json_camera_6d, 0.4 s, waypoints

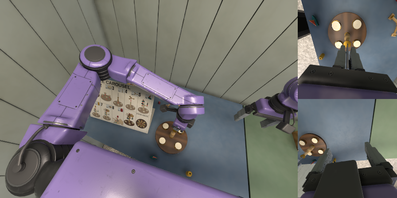R 434 93 466, 0 56 83, 96 24 -16, 94. L 141 137 539, 0 56 83, 52 -71 48, 15. Base. Head 17 56. Camera 710, 0 -56 -83
{"right": {"position": [0.434, 0.093, 0.466], "rotation": [0.290, -0.794, 0.534, 0.957, 0.241, -0.162], "gripper": 0.094}, "left": {"position": [0.141, 0.137, 0.539], "rotation": [-0.853, -0.435, 0.288, 0.522, -0.708, 0.475], "gripper": 0.015}, "base": [0.000, 0.000, 0.000], "head": [0.296, 0.977]}

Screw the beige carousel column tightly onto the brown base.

{"right": {"position": [0.434, 0.093, 0.466], "rotation": [0.291, -0.794, 0.534, 0.957, 0.241, -0.162], "gripper": 0.094}, "left": {"position": [0.141, 0.137, 0.540], "rotation": [-0.581, -0.679, 0.449, 0.814, -0.480, 0.326], "gripper": 0.002}, "base": [0.000, 0.000, 0.000], "head": [0.297, 0.977]}
